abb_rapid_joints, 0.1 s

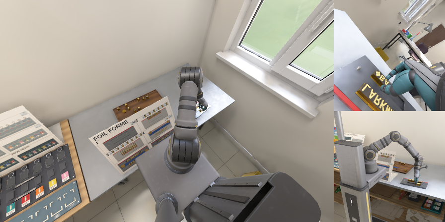R joints 40 56 -12 87 -23 62 140, 251 -366 37, -1 0 -100, -99 -13 1, 9, tips 12 25 104, 13 56 106, 5 37 57. Torso joints 588. Base. Head -34 58. Camera -3 118 767, 44 -30 -84, -57 -82 0
MoveAbsJ [40.0,56.4,-11.8,86.7,-23.3,62.1,139.8], vmax, fine, tool0;
g_MoveTo 9.2;
Set_thumb [12.1,24.7,104.4];
Set_index [12.7,55.9,105.7];
Set_middle [5.5,37.0,57.0];
Set_torso [588.3];
Set_base [0.0,0.0,0.0];
Set_head [-34.5,57.6];

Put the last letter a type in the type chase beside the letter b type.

MoveAbsJ [35.8,51.1,-11.3,90.4,-23.7,64.2,140.3], vmax, fine, tool0;
g_MoveTo 12.8;
Set_thumb [12.1,21.7,104.5];
Set_index [12.6,57.3,105.8];
Set_middle [5.5,37.0,57.9];
